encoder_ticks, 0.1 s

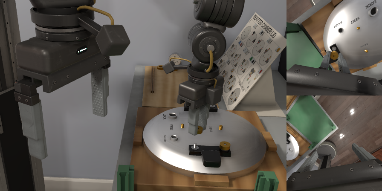R joints 100 44 -113 105 -72 3 150, 502 -329 335, 0 0 -100, 0 -100 0, 110. L joints 69 3 -100 62 -71 -13 133, 535 62 147, 0 0 -100, 26 97 0, 25. Torso joints 947. Base. Camera 777 -625 567, -45 78 -43, 86 50 2
3185,2548,758,3246,1225,2078,3758,110,2836,2084,915,2748,1244,1899,3560,25,947,0,0,2048

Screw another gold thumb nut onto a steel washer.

3185,2548,758,3246,1225,2078,3758,110,2815,2073,904,2709,1270,1899,3533,15,947,0,0,2048
